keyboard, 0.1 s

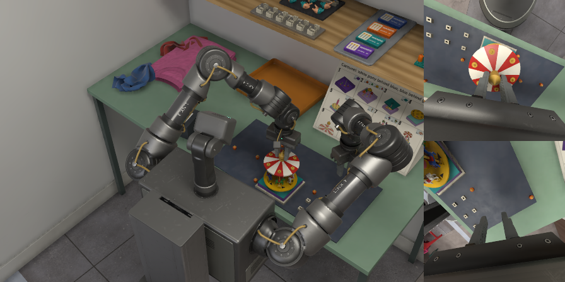R 393 1408 1224, 0 100 0, 89 0 45, 31. L 183 1391 1290, 0 100 0, -83 0 56, 24. Base. Camera 1566, -3 71 70, 100 5 0

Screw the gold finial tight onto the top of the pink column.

L> x24
